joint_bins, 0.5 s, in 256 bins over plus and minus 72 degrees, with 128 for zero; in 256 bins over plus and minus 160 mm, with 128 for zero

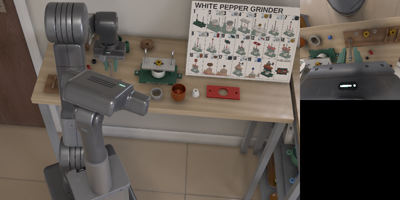R joints 24 26 100 0 54 5, 402 -226 132, 1 0 -100, 50 87 0, 22. Torso joints 467. Base. Camera -630 86 1372, 54 -25 -80, -41 -91 1

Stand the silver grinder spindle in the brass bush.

128 127 127 128 130 128 1 128 128 128 128
